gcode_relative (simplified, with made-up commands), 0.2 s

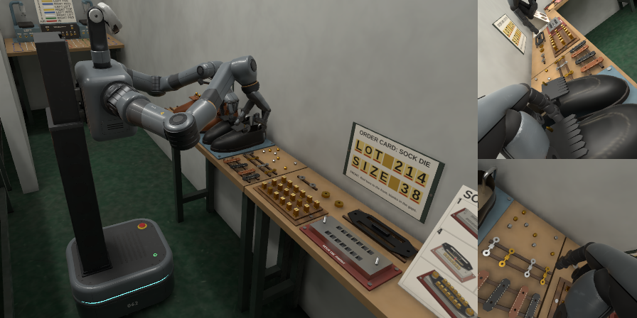R 496 -363 953, -37 -11 -92, 92 -20 -34, 71, tips 17 -13 122, 29 105 123, 6 44 75, -13 41 67. L 552 -50 868, 2 -1 -100, -22 98 -2, 34, tips 17 -11 123, 26 -79 125, 6 -45 63, -14 -43 56. Base. Camera -140 -1425 1485, 42 77 -48, 88 -47 3

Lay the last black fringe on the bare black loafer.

T1 G91 G1 X0.0 Y0.0 Z0.0 A0.0 B0.0 C0.0 S70.7
T2 G91 G1 X-0.2 Y-0.5 Z0.3 A0.0 B0.0 C0.0 S35.0
T2 M100 (thumb) -0.4 3.2 0.0
T2 M100 (index) 0.0 -4.1 0.1
